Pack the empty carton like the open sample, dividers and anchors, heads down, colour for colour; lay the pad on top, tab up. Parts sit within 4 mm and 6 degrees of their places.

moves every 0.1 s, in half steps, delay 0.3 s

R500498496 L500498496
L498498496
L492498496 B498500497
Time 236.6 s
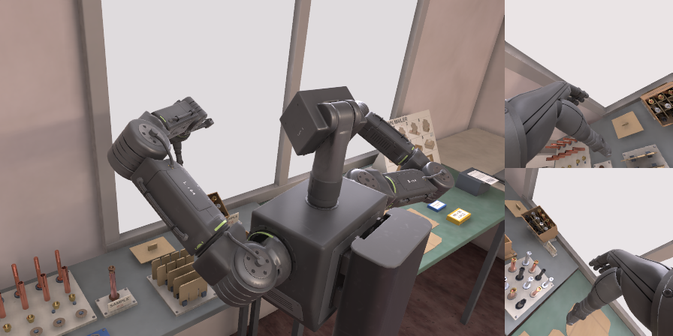C528 R565653576500600499423500564081t513490603i518589604m503590605r489590602l476588586e640643526 L451643532500600500577500436081t513510603i518411604m503410605r489410602l476412586e453592442

L484498495500498500500 B495500494
L478498493500496500500 B493500491
L473498490500494500500 B491501489
L463498490502494500500 B489501487
L453500489502492500500 B488501485
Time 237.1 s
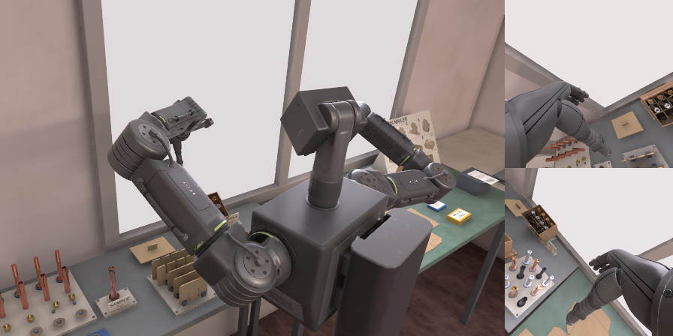C528 R567653575500600499424501565081t513490603i518589604m503590605r489590602l476588586e641643525 L451643532500600500576500436081t513510603i518411604m503410605r489410602l476412586e454592442

L449498489500492500500 B487501483
L445500489500490500500 B485501481
L441498488500490500500 B484501480
L439498486500490502500 B484501480
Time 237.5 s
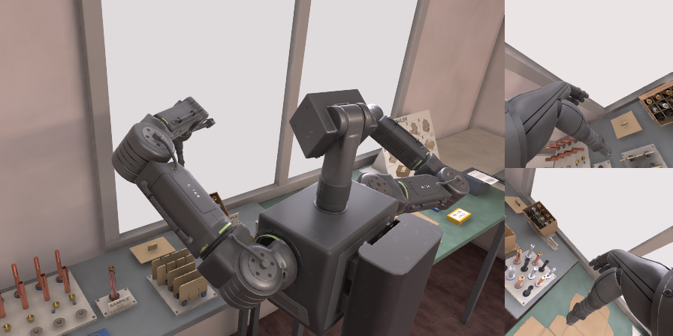C528 R576653571500600499427500568081t513490603i518589604m503590605r489590602l476588586e647643519 L452643532500600500576500435081t513510603i518411604m503410605r489410602l476412586e455593441

L437498486500490502500 B484501479
L435500488500490500500e490508493 B483501479
L437500488500490500500e492506494 B484501480
L441498488502490500500 B485501481
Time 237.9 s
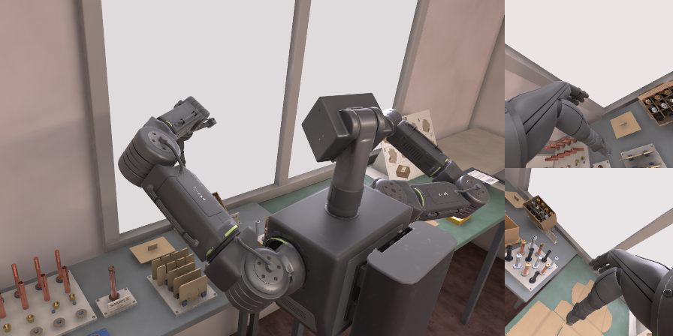C528 R589653565500600499431500572081t513490603i518589604m503590605r489590602l476588586e656643509 L453643532500600500576500435081t513510603i518411604m503410605r489410602l476412586e458595441

L445498489502492500500 B486501482
L448500491500492500500 B487501484
L454498491500494500500 B488501486
L460498492500494502500 B490501488
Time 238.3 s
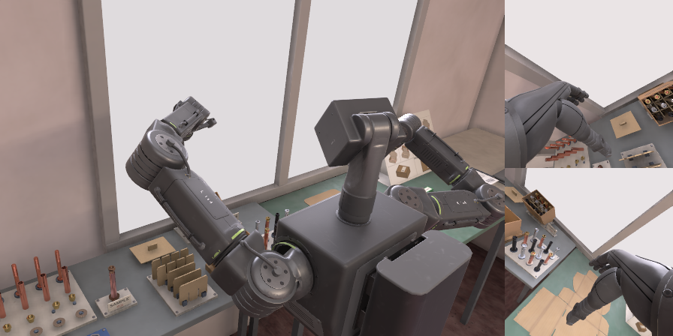C528 R601653558500600499435500576081t513490603i518589604m503590605r489590602l476588586e665643498 L453643532500600500576500435081t513510603i518411604m503410605r489410602l476412586e462596441

L468500492 B492500490
L476500493500496500500 B495500493
L484500497
L492500498500498500500
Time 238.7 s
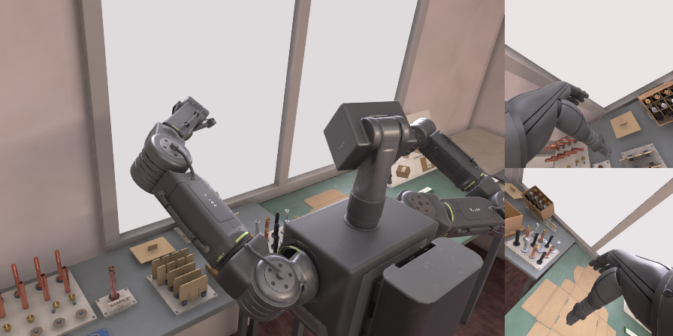C528 R609653553500600499438500578081t513490603i518589604m503590605r489590602l476588586e672643490 L453643532500600500576500435081t513510603i518411604m503410605r489410602l476412586e464598440

hold
L498498496
hold
hold
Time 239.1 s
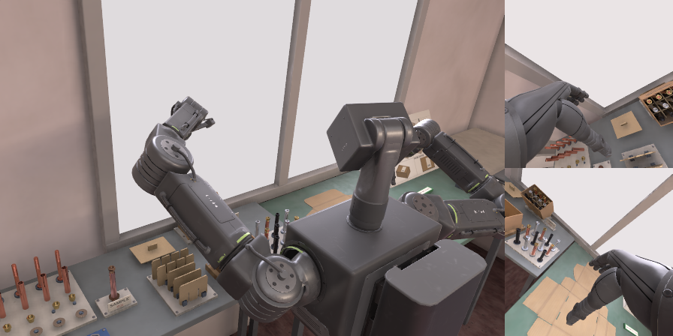C528 R611653552500600499439500579081t513490603i518589604m503590605r489590602l476588586e673643488 L452643532500600500576500435081t513510603i518411604m503410605r489410602l476412586e464599441

hold
hold
hold
hold
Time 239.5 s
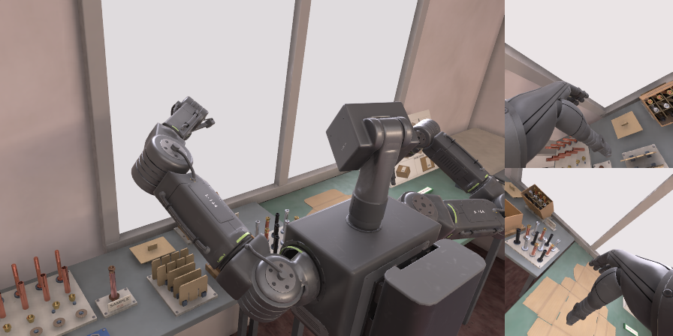C528 R611653552500600499439500579081t513490603i518589604m503590605r489590602l476588586e673643487 L452643532500600500576500436081t513510603i518411604m503410605r489410602l476412586e464598440

R498502498500500502500
R494506498498498504500e498508504
R488510499498496506500e493516510
R480516501495494510500e491522513
R474520504495492512500e489530515
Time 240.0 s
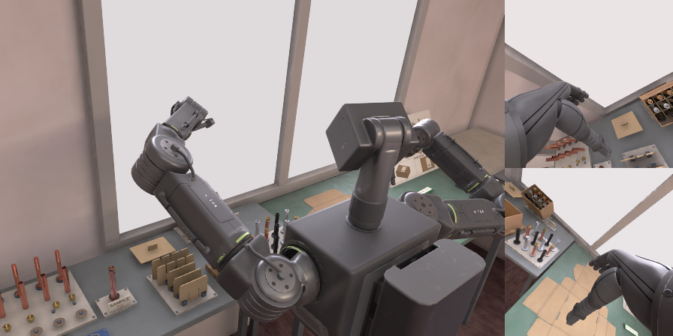C528 R611653552500600499439500579081t513490603i518589604m503590605r489590602l476588586e673643487 L452643532500600500576500436081t513510603i518411604m503410605r489410602l476412586e464599440

R466526504493490514500e485532521
R458526505493488516500e480534527
R448530505493486518500e478538529
R440530504493482520500e472540534
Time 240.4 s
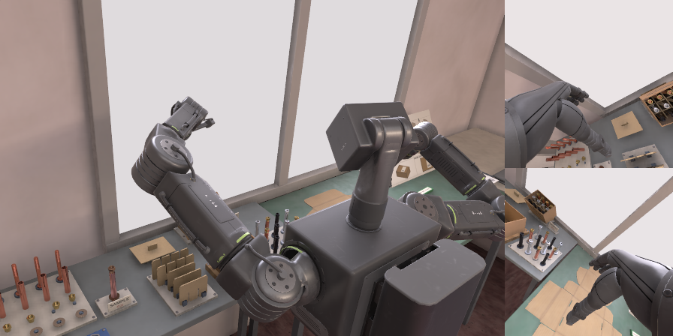C528 R608656552495600497436499577081t513490603i518589604m503590605r489590602l476588586e672646489 L452643532500600500576500436081t513510603i518411604m503410605r489410602l476412586e464599440

R430530504493480520500e468542538
R420528503493478520500e461538546
R410524500493476520500e457536549
R402522498495472518500e452532555
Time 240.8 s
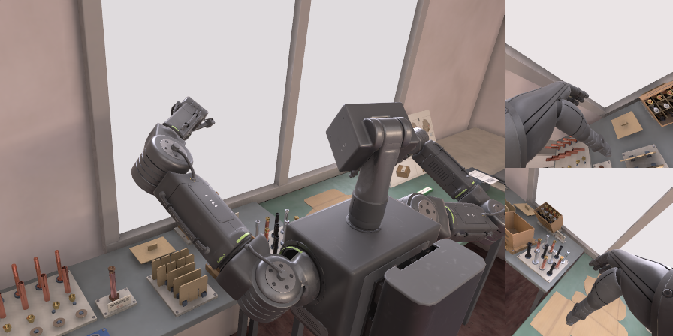C528 R600661553486599492431496572081t513490603i518589604m503590605r489590602l476588586e669652493 L452643532500600500576500436081t513510603i518411604m503410605r489410602l476412586e464599440

R396518496497470518500e448528557
R390512493497468514500e446520561
R388508489499468512500e442512563
R391504487501468510500e438502564
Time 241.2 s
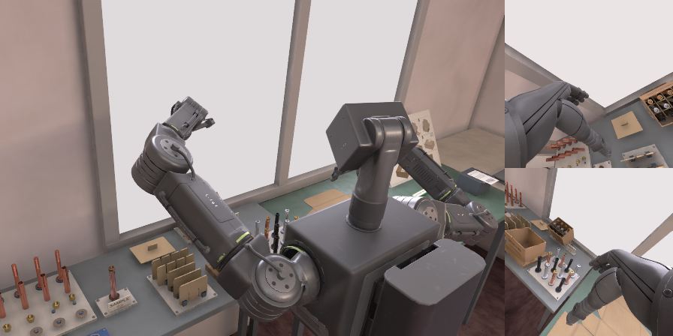C528 R585665554477596484422492562081t513490603i518589604m503590605r489590602l476588586e662658501 L452643532500600500576500436081t513510603i518411604m503410605r489410602l476412586e464598440

R393502485504468506500e440494562
R399498484506470504500e442484561
R407496482508472500500e444474557
R417496485510474499500e449464553
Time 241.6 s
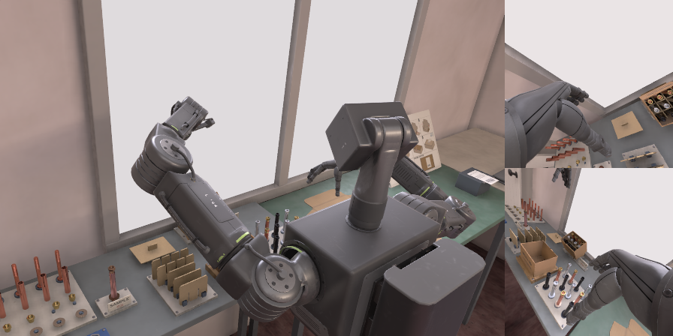C528 R567668553474594479412487547081t513490603i518589604m503590605r489590602l476588586e653661512 L452643532500600500576500436081t513510603i518411604m503410605r489410602l476412586e464598440

R427496487512476495500e451458549
R436498492514478493500e457454543
R448498497515482491500e464448538
R460498504515484489500e468446532
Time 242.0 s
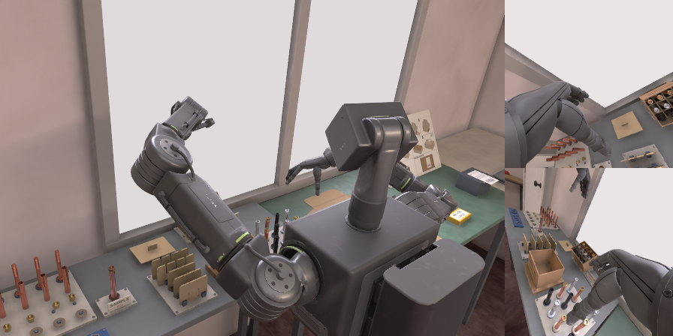C528 R551668551478595478406485530081t513490603i518589604m503590605r489590602l476588586e644657521 L452643532500600500576500436081t513510603i518411604m503410605r489410602l476412586e464598440

R471496508515488489500e474444526
R481496513517490489500e479448521
R489498515517494489500e481450517
R495498518515496489500e485450513
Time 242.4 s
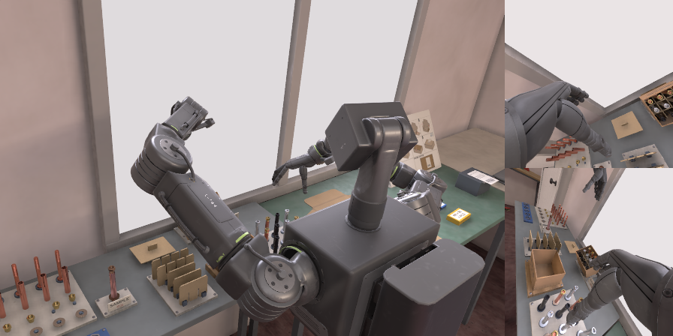C528 R541668550486597483402489518081t513490603i518589604m503590605r489590602l476588586e637648528 L452643532500600500576500436081t513510603i518411604m503410605r489410602l476412586e464598440

R501498520513498489500e491450509
R505496520513500491500e492456507
R507496520511500491500e494464506
R509496517508500493500e496474506
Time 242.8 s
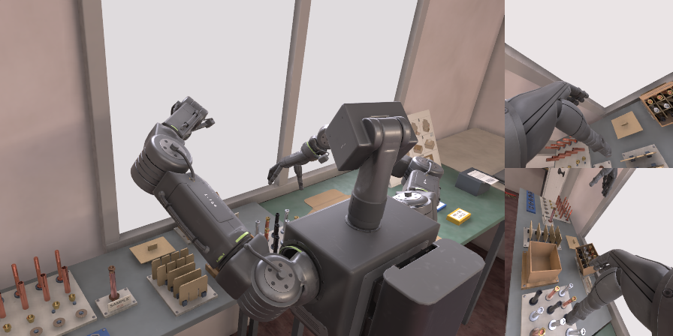C528 R539668554493599491401494512081t513490603i518589604m503590605r489590602l476588586e634640531 L452643532500600500576500436081t513510603i518411604m503410605r489410602l476412586e464598440

R507496512506500494500e496480504
R507498508506502496500e498484502 Le502500504
R504496504
R502498500
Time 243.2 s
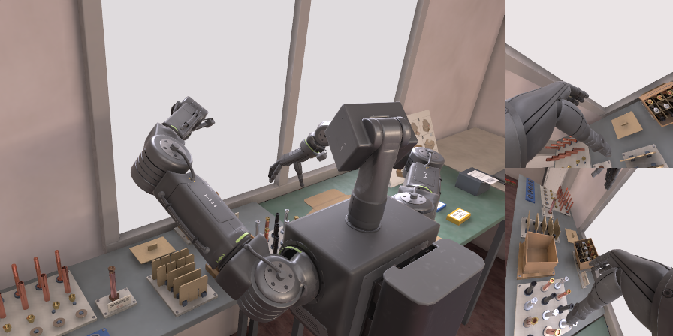C528 R540667558498600497401498512081t513490603i518589604m503590605r489590602l476588586e633633532 L452643532500600500576500436081t513510603i518411604m503410605r489410602l476412586e464598440

hold
R500498498
hold
hold
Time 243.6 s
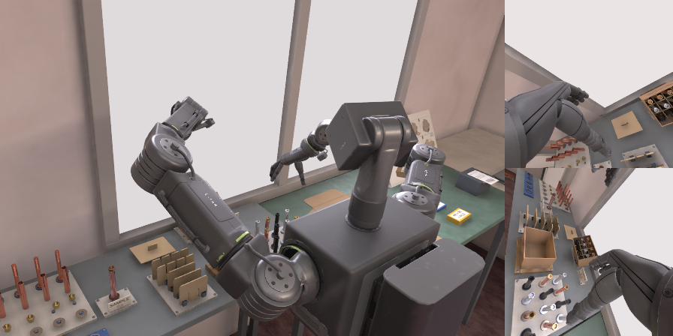C528 R541667559500600500401500513081t513490603i518589604m503590605r489590602l476588586e634631531 L452643532500600500576500436081t513510603i518411604m503410605r489410602l476412586e464598440

hold
hold
R498496494
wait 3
R500498496
hold
hold
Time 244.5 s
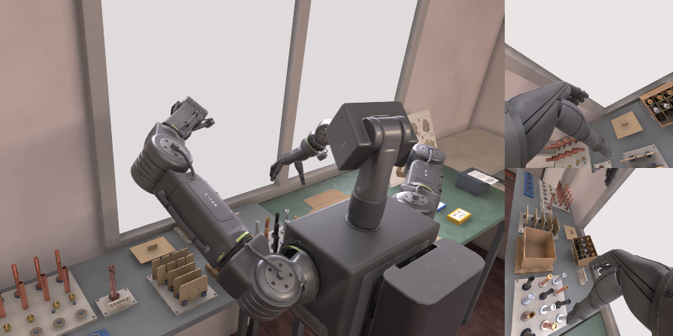C528 R541667559500600500401500513081t513490603i518589604m503590605r489590602l476588586e634631532 L452643532500600500576500436081t513510603i518411604m503410605r489410602l476412586e464598440

R500502496 L500502496
R500514496e496514502 L500514496e500522504
R500530496e496532502 L500530496e500538504
R500548496e496548502 L500550496e500554504
R498562498e496556502 L498562496e498560504
R498562498e496556502 L498562496e500560504
R500560496e496558502 L500558496e500560504
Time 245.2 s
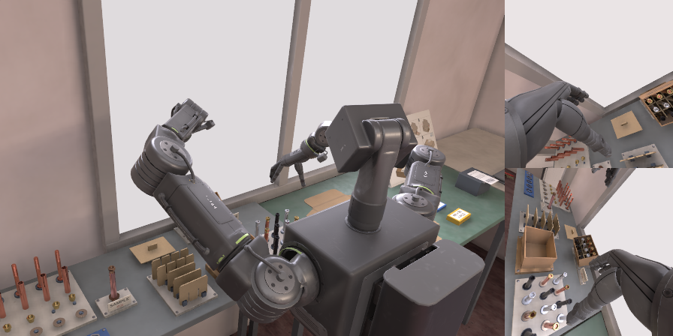C528 R541669559500600500401500513081t513490603i518589604m503590605r489590602l476588586e634633531 L452645532500600500576500436081t513510603i518411604m503410605r489410602l476412586e464600440

R500554496e496556502 L500554496e502558504
R500552496e496556502 L500552496e502558504
R500552496e494556502 L500552496e502558504
R500550498e494556502 L500550498e502558504
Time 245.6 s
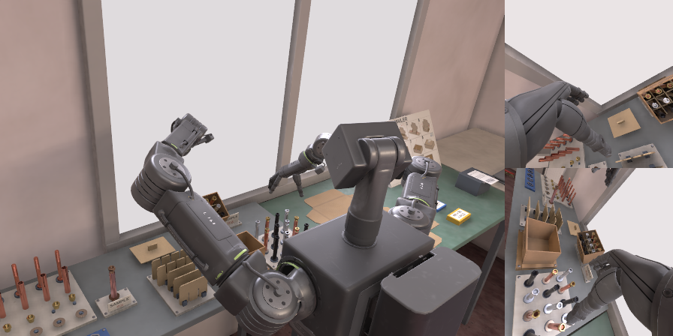C528 R541680559500600500401500513081t513490603i518589604m503590605r489590602l476588586e634642531 L452656532500600500576500436081t513510603i518411604m503410605r489410602l476412586e464610440

R500540498e494552502 L500542498e504554504
R500524498e494536502 L500526496e504538504
L500510496
hold
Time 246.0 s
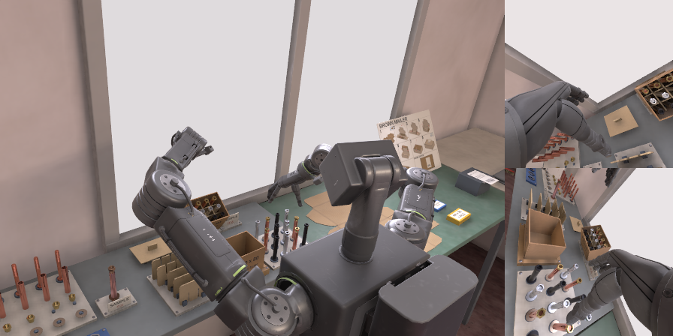C528 R541689559500600500401500513081t513490603i518589604m503590605r489590602l476588586e634651531 L452665532500600500576500436081t513510603i518411604m503410605r489410602l476412586e464619440

hold
hold
hold
Le494516504
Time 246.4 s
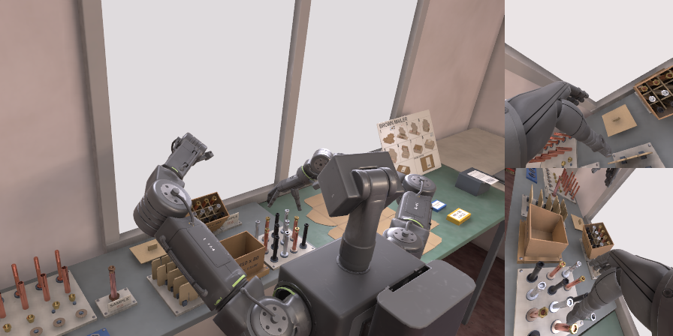C528 R541692559500600500401500513081t513490603i518589604m503590605r489590602l476588586e634656531 L452668532500600500576500436081t513510603i518411604m503410605r489410602l476412586e464623440

Le484534505
Le478550507
Le477556509
Le483550509
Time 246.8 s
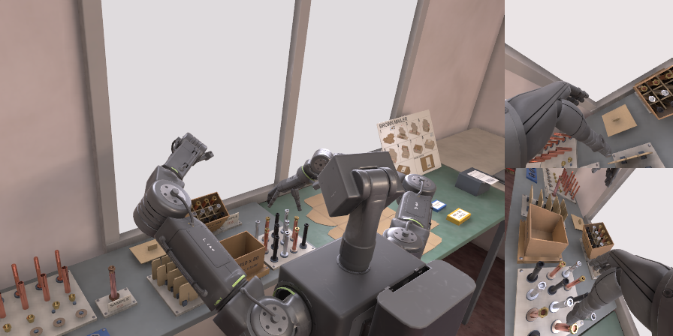C528 R541692559500600500401500513081t513490603i518589604m503590605r489590602l476588586e634656531 L452668532500600500576500436081t513510603i518411604m503410605r489410602l476412586e464624440

hold
hold
hold
hold
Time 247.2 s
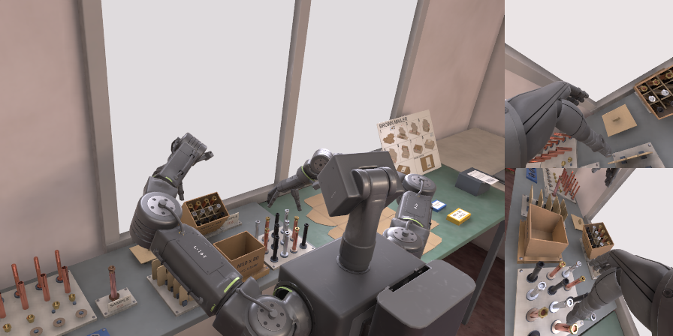C528 R541692559500600500401500513081t513490603i518589604m503590605r489590602l476588586e634655531 L452668532500600500576500436081t513510603i518411604m503410605r489410602l476412586e461631441

hold
Li499500500m500506500r500501500
Li498500500m500528495r500517501l501507503
Li496500500m501547477r501544489l503531505
Li496500500m502542464r502552464l506551488
Lm503522468r502535457l505545464
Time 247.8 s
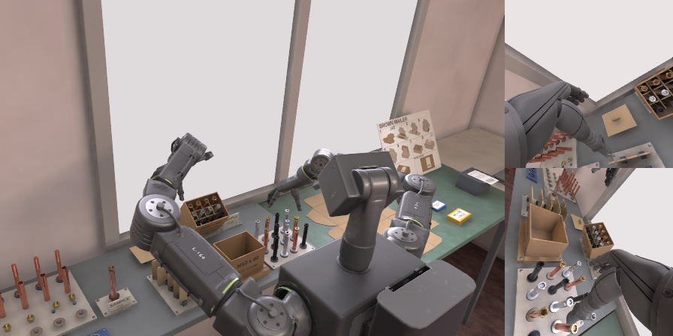C528 R541692559500600500401500513081t513490603i518589604m503590605r489590602l476588586e634655531 L452668532500600500576500436081t513510603i518411604m503412605r489410602l476412586e460633441

Lr501511468l504521461
Lm500503493l500502477
Lm500501495r500500496l500499495
Lr500500498l500500498
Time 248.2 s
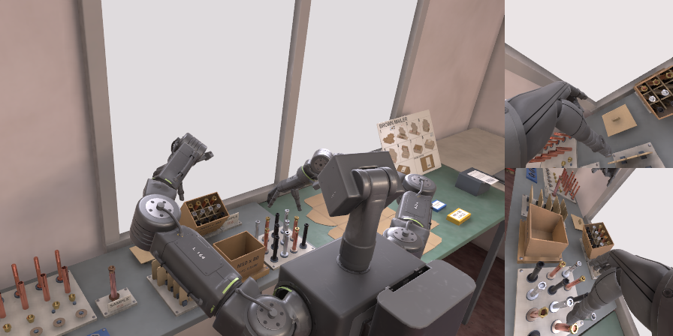C528 R541692559500600500401500513081t513490603i518589604m503590605r489590602l476588586e634655531 L452668532500600500576500436061t513510603i513412604m505462572r491466570l482465574e460633441

Ri499500500m500494500r500499500
Ri497500500m500472495r500483501l501493503
Ri496500500m501453477r501456489l503469505 Lr500500499
Ri496500500m502458464r502448464l506449488
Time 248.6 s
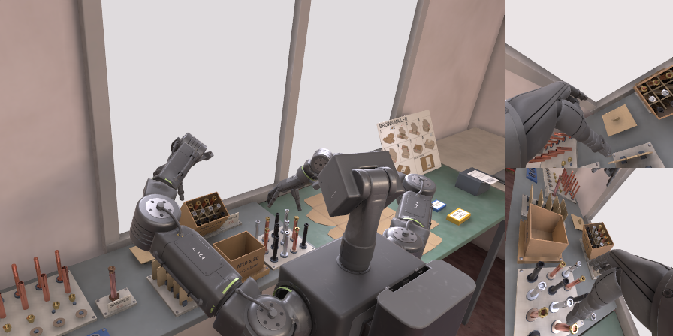C528 R541692559500600500401500513081t513490603i518589604m503590605r489590602l476588586e634655531 L452668532500600500576500436060t513511603i513412604m505464563r491466557l482467552e460633441

Rm502478467r502466456l505455464
Rm501493482r501488470l504479461
Rm500497493l500498477
Rm500499496r500500498l500501494
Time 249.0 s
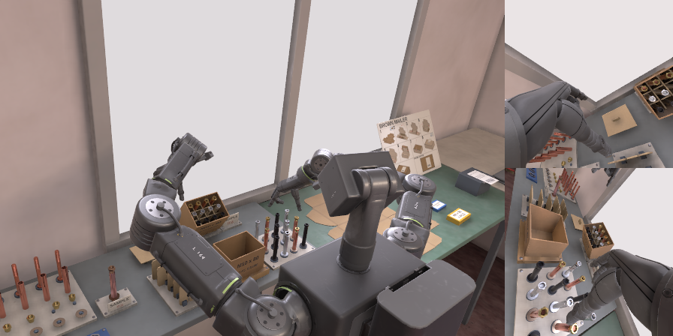C528 R541692559500600500401500513064t513490603i514589604m504543583r490545589l478554590e634655531 L452668532500600500576500436060t513511603i513412604m505464563r491466556l482467550e460633441

Rr500501496l500500498 L500500494t500497501i500503501
Rm500501498r500500498 L505512486t500492501i500508501e495500492
Rr500500498 L510530475502502502500t500489501i500512501e487492477
Rr500500499 L519558455504506504500t500488500i500510499e479482457
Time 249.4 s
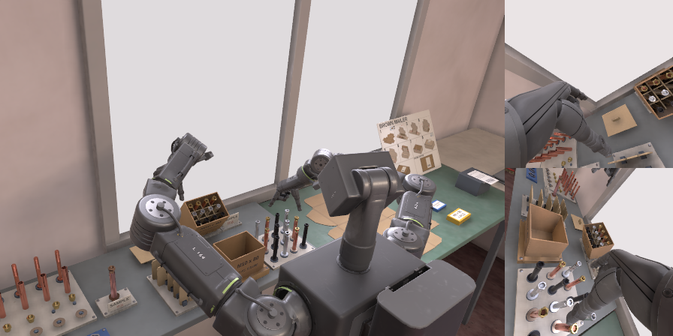C528 R541692559500600500401500513060t513489603i513588604m505536564r491533559l482533552e634655531 L452668532500600500576500436060t513511603i513412604m505464563r491466555l482467550e460633441

L524584435506508504500t500489500i500506499e474476442
L531602420506510504500t500488500i500507499e468490438
L534612412504510502500t500487500i500511500e464510442
L536614412504510502500t500489500i500511500e463528448
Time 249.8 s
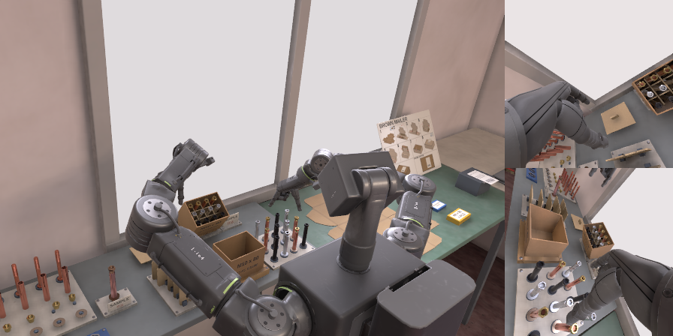C528 R541692559500600500401500513060t513489603i513588604m505537562r491533556l482533550e634656531 L453672529499600501576501435042t513499605i513426606m505464563r491466555l482467550e458632438

L535610414504508502500t500491500i500512500e465538454
L533600420504508502500t500491500i500512500e472538462
L530584430502506502500t500491500i500505500
L523560445t500497500i500505500
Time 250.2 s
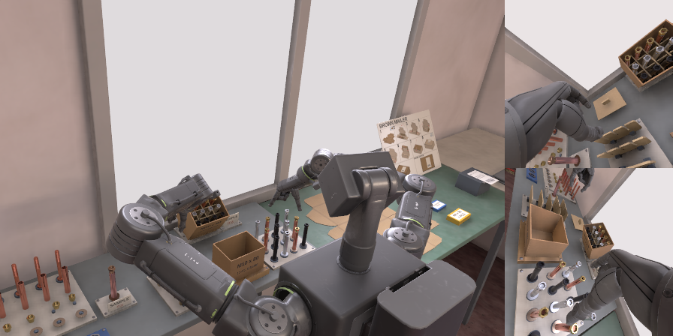C528 R541692559500600500401500513060t513489603i513588604m505537562r491534556l482533550e634656531 L458690516496600504572506431022t513485605i513436605m505464563r491466555l482467550e452632427

L516540461t500496500
L507520478t500494498i501509498m500500499l501500499
Lt500498500i500501500m500499500l501500500
hold
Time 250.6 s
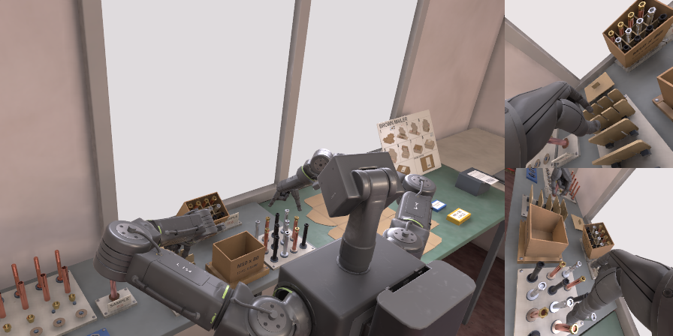C528 R541692559500600500401500513060t513489603i513588604m505537562r491534556l482533550e634656531 L464705504494600506569508428008t513475605i513446606m505464563r491466555l482467550e448637421

hold
hold
Lm500501500
hold
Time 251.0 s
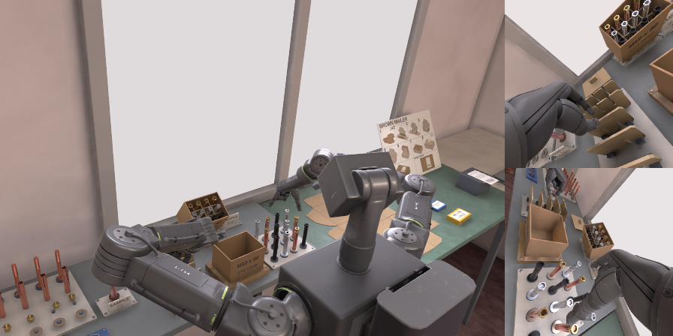C528 R541692559500600500401500513060t513489603i513588604m505537562r491534556l482533550e634656532 L464708502494600506569508428004t513473604i513450605m505463562r491466555l482467550e447639420

hold
hold
hold
L500498496
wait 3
L500512496
L500526498
L500540498
L500546498
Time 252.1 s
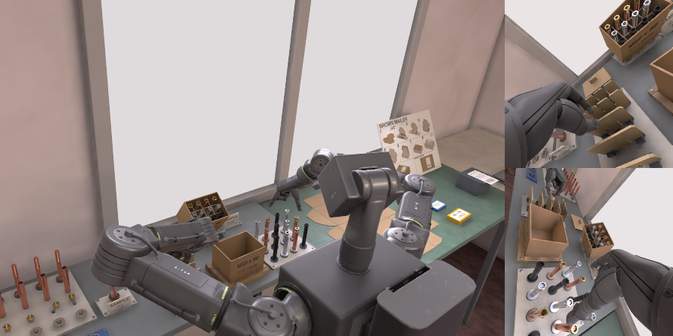C528 R541692559500600500401500513060t513489603i513588604m505537562r491534556l482533550e634656532 L464708502494600506569508428005t513473605i513449606m505464563r491466555l482467550e447639420

L500542498
L500532498
L500520496
hold
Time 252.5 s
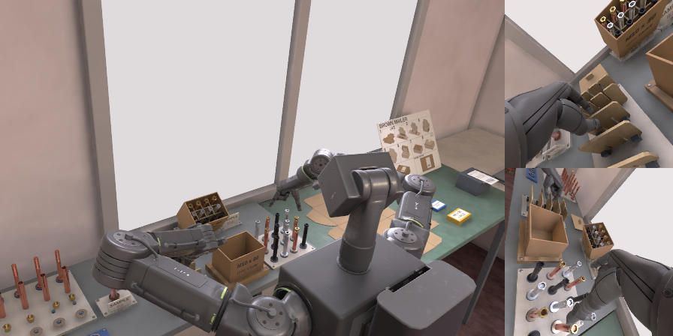C528 R541692559500600500401500513060t513489603i513588604m505537562r491534556l482533550e634656532 L464714502494600506569508428005t513473605i513449606m505464563r491466555l482467550e447642422

hold
Lt500496500i501504500
Lt500494500i501506500
Lt500494500i501506500
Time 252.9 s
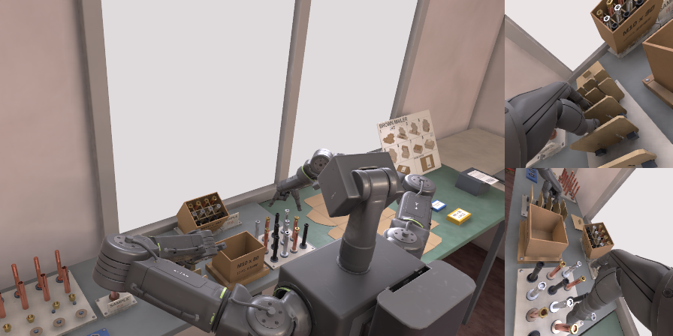C528 R541692559500600500401500513060t513489603i513588604m505537562r491534556l482533550e634656531 L464718502494600506569508428005t513473605i513449606m505464563r491466555l482467550e447645422

Lt500494499i501506499
L500496498i500504499
L500482498t500495498i500506498m500500499r500500499l500500499e504486502
L500462498t501494498i501507498m500500497r500500497l500500498e502474494
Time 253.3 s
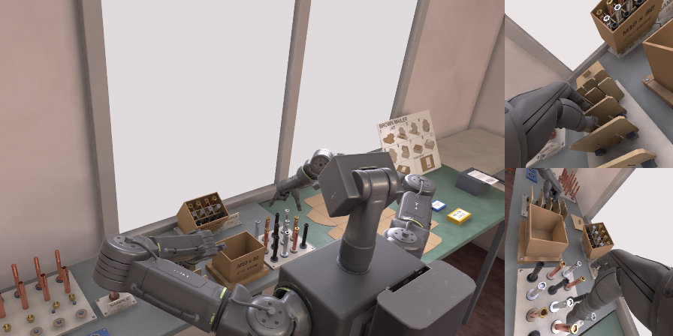C528 R541692559500600500401500513060t513489603i513588604m505537562r491534556l482533550e634656531 L464718502494600506569508428000t513468605i514454606m505464563r491466555l482467550e447645422

L500428498e505456486
L500398498m500500497l501500498e505446476
L500386498m500500497r500500498l501500498e508442474
L500392498500502500500t500493498r500500498e508448474
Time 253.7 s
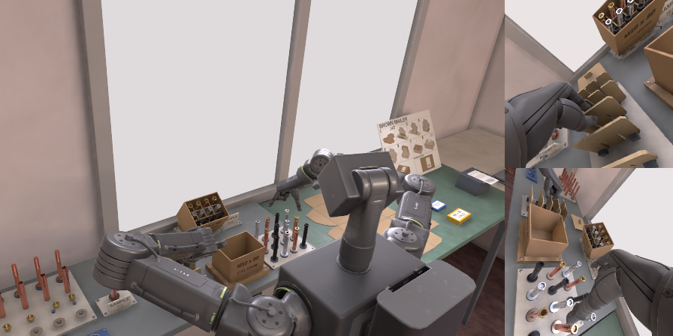C528 R541692559500600500401500513060t513489603i513588604m505537562r491534556l482533550e634656531 L464714502494600506569508428000t513467604i514455606m505464561r492466554l482467549e447643422

L498416500500510500500
L496442502500522500500m500499498r500499498l500499499
L494468506500534500500
L494486508500542500500
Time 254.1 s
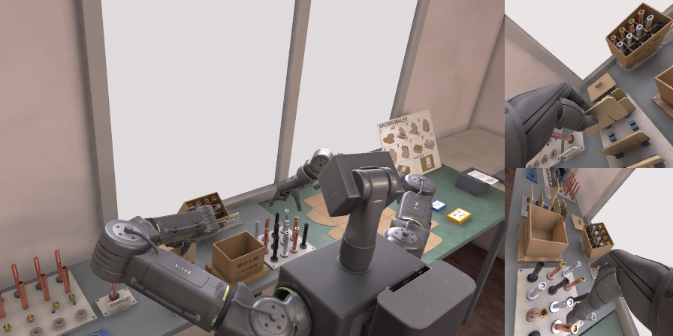C528 R541692559500600500401500513060t513489603i513588604m505537562r491534556l482533550e634656531 L464697502494600506569508428000t513467605i514455606m505464557r492467551l483467547e448634418

L492496507500546500500
L492502507502548500500
L492502507502548500500e493510478
L492502507502548500500
